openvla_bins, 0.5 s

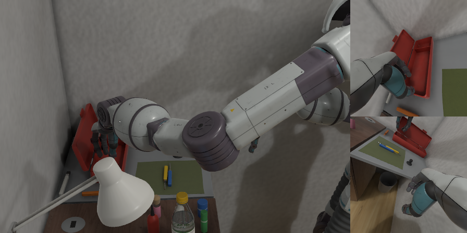R 254 117 1907, 4 88 47, -96 -9 25, 46, tips 21 25 153, 30 92 154, 6 91 154. L -237 132 1769, 2 89 46, 59 36 -73, 34, tips 21 -30 154, 29 -85 154, 6 -85 155. Base. Camera 1043, -4 -88 -47

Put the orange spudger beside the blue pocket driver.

128 128 128 128 128 128 98 128 128 128 128 128 128 128 128 128 112 182 85 132 210 173 74 128 128 128 128 128 128 128 128 128 128 128 128
